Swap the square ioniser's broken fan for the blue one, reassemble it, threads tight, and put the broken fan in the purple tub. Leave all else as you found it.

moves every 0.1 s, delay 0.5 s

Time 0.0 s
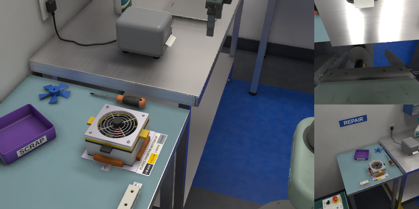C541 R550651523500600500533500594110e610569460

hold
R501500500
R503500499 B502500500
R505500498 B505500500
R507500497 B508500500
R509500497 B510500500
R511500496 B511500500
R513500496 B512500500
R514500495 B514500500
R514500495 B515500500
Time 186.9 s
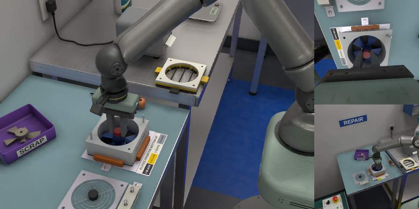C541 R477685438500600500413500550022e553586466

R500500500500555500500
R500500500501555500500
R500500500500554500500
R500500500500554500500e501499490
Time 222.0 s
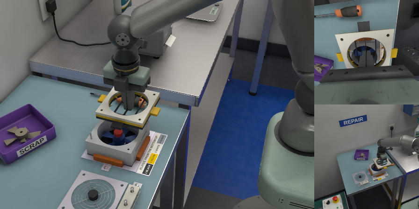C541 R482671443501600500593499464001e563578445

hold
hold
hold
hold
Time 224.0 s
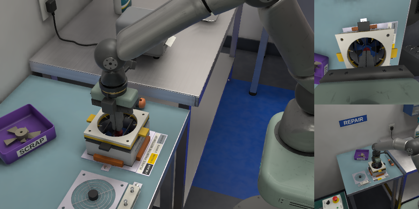C541 R477681438500600500593500464001e558581443

hold
hold
hold
hold
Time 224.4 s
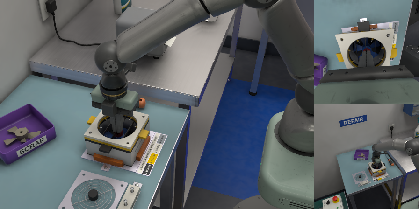C541 R477683438500600500593500464001e557582443

hold
R500487500
R499475497
R496475482
R490485466
R487494456500499500500
R486498453500499500519
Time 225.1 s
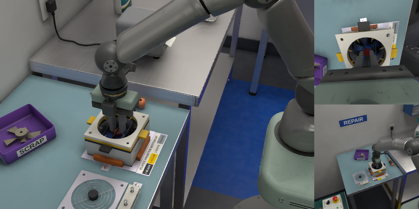C541 R477683438500600500593500464018e557582443

R486500451
R486501451
R486502451
R487506454500499501500
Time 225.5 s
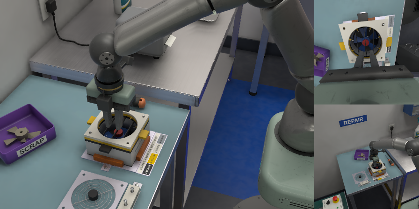C541 R474673427500600500594500465018e557582438

R490522468
R494536483e485517492
R497537493
R500529498
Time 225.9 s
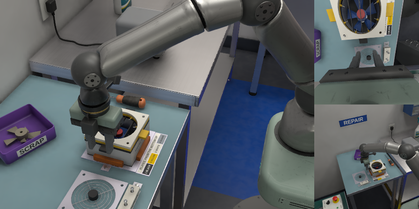C541 R469673409500600500594500465037e552588431

R501516500
hold
R500500501
hold
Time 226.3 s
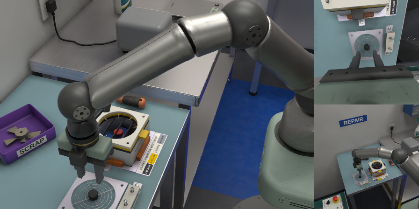C541 R464684394500600501594500466037e544597423

hold
hold
hold
hold
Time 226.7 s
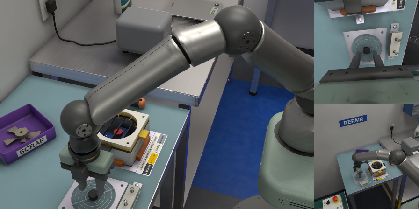C541 R464690393500600500594500466037e543598423

hold
R500507500500499500500
R500514500
R500514500
R500510500
R500505500
hold
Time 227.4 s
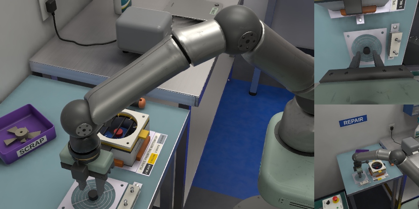C541 R464690394499600500594501466037e543598423

hold
R500500500500500500463
hold
hold
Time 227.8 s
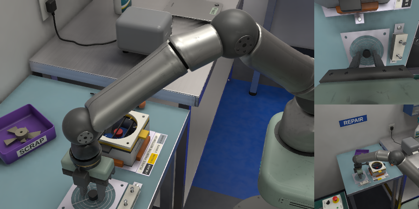C541 R464696394500600500594500467037e542600423

hold
hold
hold
R500494500
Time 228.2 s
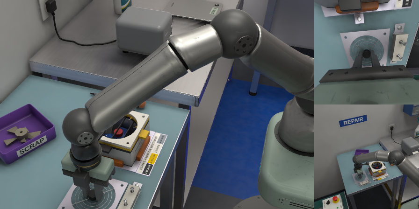C541 R464696394500600500594500467023e542600423

R500487500
R500479500
R500472500
R500463502
R502458506
R506464519
R509475532500501499500
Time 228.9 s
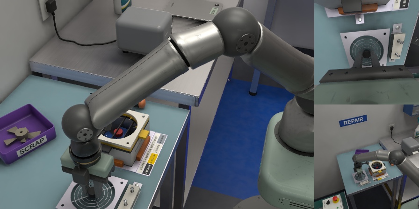C541 R464691394500600500594500467023e543598423

R512487541
R513496544500501500500
R514499546
R513499547
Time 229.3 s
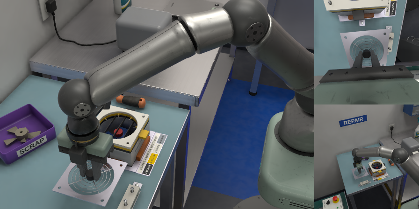C541 R465676396499600500594501467023e547594425

R513500546500501500500
R513501543
R510504533
R506507522
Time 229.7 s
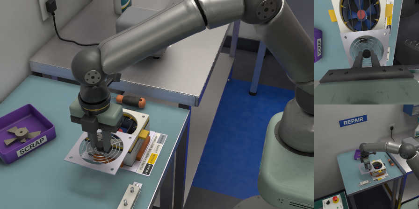C541 R470671414500600500594500466023e553586433

R503506511
hold
hold
hold
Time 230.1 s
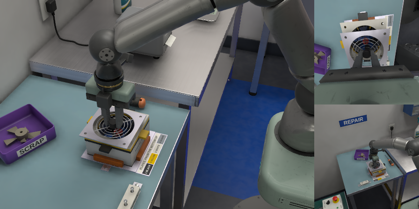C541 R476672434500600500594500465023e560580441

hold
hold
hold
R500501500
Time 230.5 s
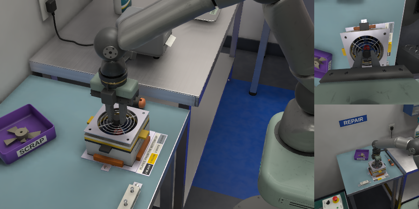C541 R477674438500600500594500465023e561579443

R499503500
R499504500
R500504500
R501503500
R500502500
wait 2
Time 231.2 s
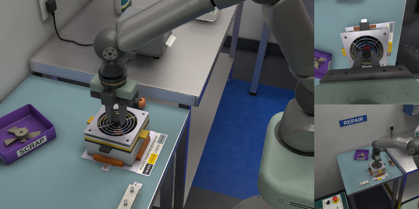C541 R477675438500600500594500465023e560580443

R500500500
hold
R500500500500500500513
hold
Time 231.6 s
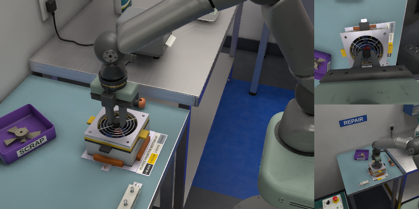C541 R477676438500600500594500465023e560580443

hold
hold
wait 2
R500492500
R500485499
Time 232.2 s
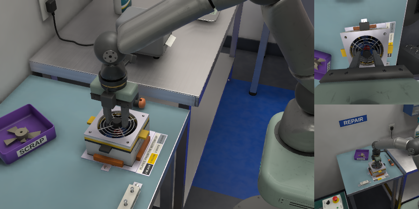C541 R477676438500600500594500465036e560580443

R501485495
R504491488500498500500
R508496472500494500500
R511499457500491500481
R512500449500490500500
R513500449500490500500
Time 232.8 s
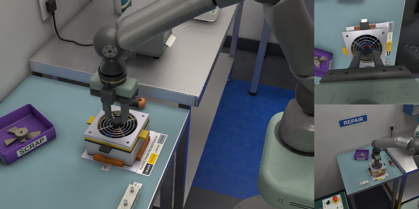C541 R477671437500600500594500465036e561579443

R513500449500490500500
R513502451500490500500
R511512457500489500500
R508523466500489500500
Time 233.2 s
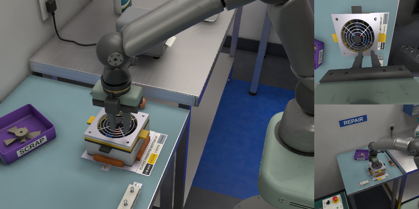C541 R481670423500600500597500474017e563578440

R505530481500491499500
R502528494500490500500e487508500
R500517500500473500500e490505507
R500505501499455500500
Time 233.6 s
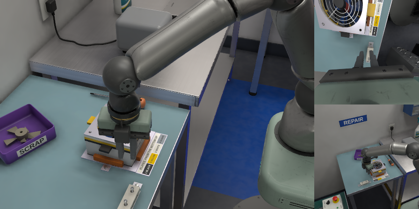C541 R487671401499600500599501490017e565578433

R500500500499448500500
R500500500500450500500
R500500500500468500500
hold
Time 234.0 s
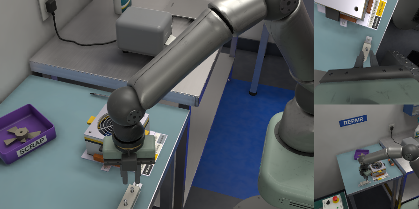C541 R488683394500600501598500518017e559582430

hold
hold
hold
hold
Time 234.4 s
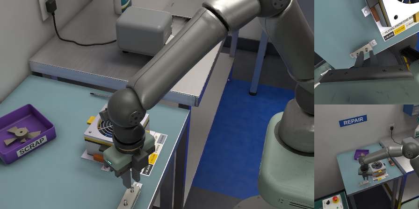C541 R488683394500600500568500573017e558583434

hold
R499507500
R499514500
R500515500
R500510500
R500506500
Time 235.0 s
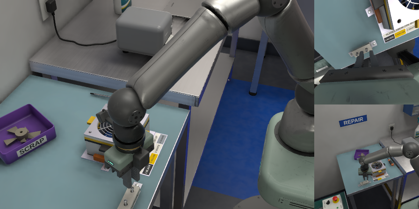C541 R488683394500600500566500575017e558583435

hold
hold
R500499500500500500483
hold
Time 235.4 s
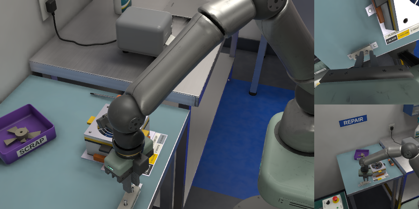C541 R488688394500600500566500575017e556584434

hold
hold
hold
hold
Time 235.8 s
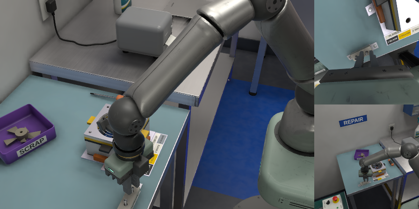C541 R488689394500600500566500575008e555584434

R500490500
R500479500
R500473500
R500471500
R500465503
R499461509
R497469524500499500500
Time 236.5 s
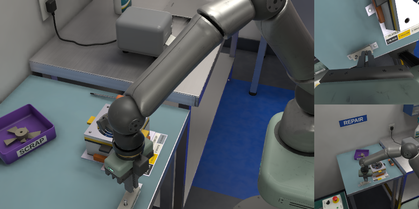C541 R488686394500600500566500575007e557583434

R495481538501498500500
R495491544500498499500
R495498542500498499500
R496504535
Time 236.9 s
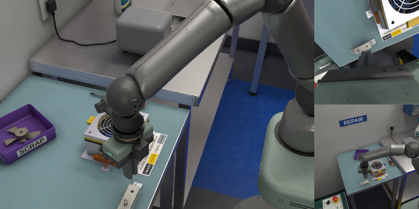C541 R488672395500600500566501575007e563579436

R497506525500495500500
R498505513500476500500
R499502504501456500500
R500500500501448500500
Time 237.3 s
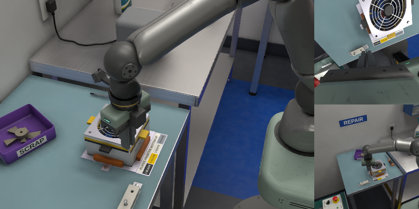C541 R486664409500600500564500577007e566577442

R500500500500450500500
R500500500499468500500
hold
hold
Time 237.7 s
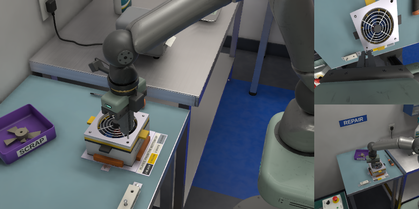C541 R485666420500600499550500587007e566576446

hold
hold
hold
hold
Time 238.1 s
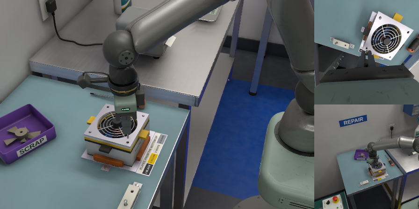C541 R485666420500600500484500599007e565577449

R499505500
R498510499
R498511499
R500509500
R501510501
R501512500
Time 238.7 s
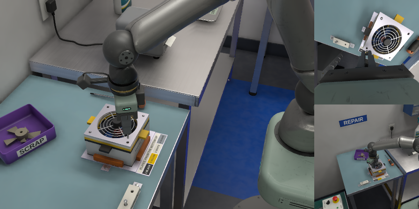C541 R485666420500600500485500599007e565577449

R501512500
R501509500
R500506500
R500504500
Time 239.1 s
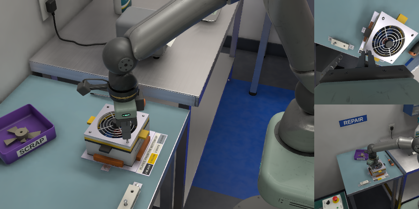C541 R485671420500600500485500599007e563578449

hold
hold
R500500500500522500500
R500500500500546500500
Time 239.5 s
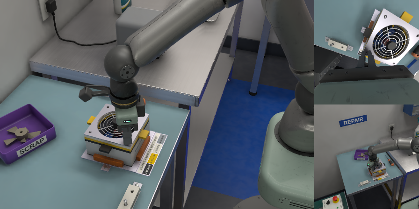C541 R485675420500600500485500599007e562578449

R500500499501554500500
R500500499500554500500e502499492
R500500499500554500500
R500500499500555500500
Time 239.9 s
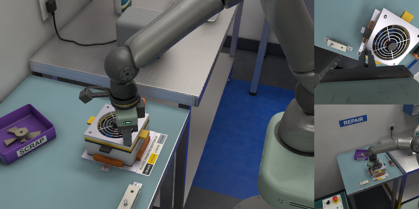C541 R485676420500600500489500599007e561579449

R500500498500555501500
R500500498500554501500
R499500498500554500500
R499500498499555500500
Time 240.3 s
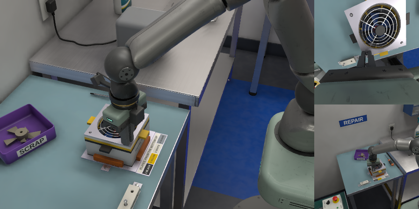C541 R485676421500600500565500576007e563578445

R499500498500555501500
R498500498500551501500
R498500498500532501500
R498500498500508501510
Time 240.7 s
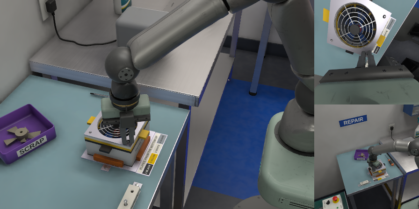C541 R485676421501600501600499493007e564578439

R498500498499480501509
R499500499499457501500
R500500501500447500500
R500500500500445500500
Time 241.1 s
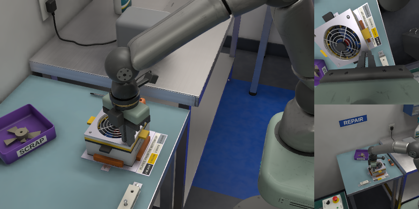C541 R485676421501600501572500431007e565578435

R500500501500446500500
R500500501500446500500
R500500500500446500500
R500500500500445500500
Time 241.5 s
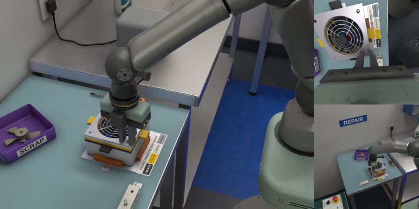C541 R485676420500600500594500466016e565578437

R500500500500445500500
R500500500500446500500e496502514
R500500500500446500500
R500500500500446500500
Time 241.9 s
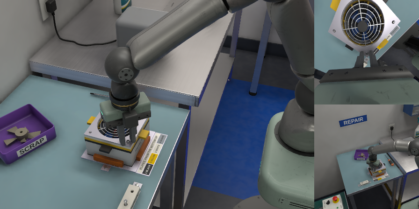C541 R485676420500600500588500547016e564578441

R500500499500446500500
R500500500500446500500
R500500500500445500500
R500500500500445500500
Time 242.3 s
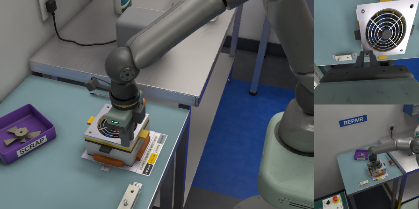C541 R485676420500600500515500599016e562578448

R500500500500446500500
R500500500500446500500
R500500500501446500500
R500500500500446500500
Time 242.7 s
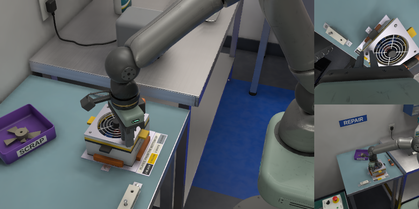C541 R485676420500600500445500584016e561579452

R500500500500446500500e493506518
R500501501500445500500
R500501500500445500500
R500500500500446500500
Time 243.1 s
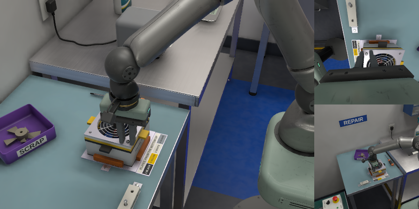C541 R485676420500600500400500505016e559581458

R500500500500446500500
R500500500500449500500
R500500500500468500500
R500500500500492500484
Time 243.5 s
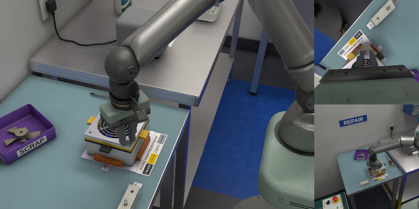C541 R485676420500600500429500430016e556584466

R500500499500521500500
R500500500500544500500
R500500499500553500500
R500500499500554500500
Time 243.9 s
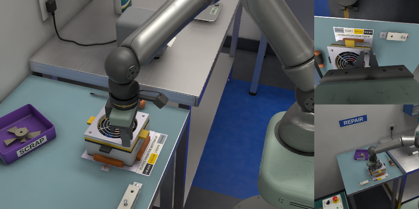C541 R485676420500600500487500401016e553587471

R500500499500555500500
R500500499500555500500
R499500498500555501500
R499500498500554500500
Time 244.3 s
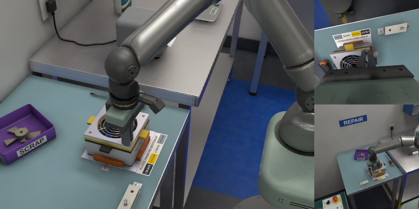C541 R485676421500600500449500414007e554586469

R499500498500554500500
R499500498500555501500
R499500498500555501500
R499500498500555501500
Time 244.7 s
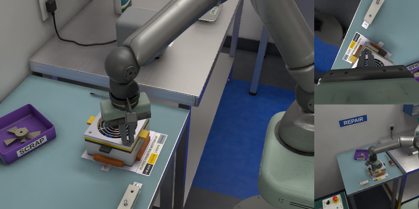C541 R485676421500600500402500479007e557582461

R498500499500555501500
R498500499500554501500
R498500499500555501500e503499492
R498500499500555501500
